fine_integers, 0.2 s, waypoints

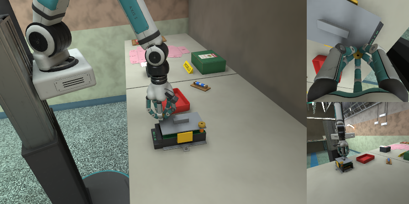R 359 -253 94, 0 0 -100, -60 80 0, 20, tips 0 -17 146, 17 -5 146, 11 15 146, -11 15 146, -18 -6 146. Base. Camera 63 -825 555, 36 77 -52, 88 -47 -9
35932,-25270,9445,9927,-29779,3,2043,0,-1749,14592,1729,-537,14571,1076,1518,14594,-1110,1486,14588,-1802,-576,14599,0,0,0

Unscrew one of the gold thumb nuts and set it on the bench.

35938,-25297,9662,9896,-29788,4,519,0,-788,14051,340,-308,13793,122,442,13794,-260,448,13871,-385,-122,13777,-8,16,0
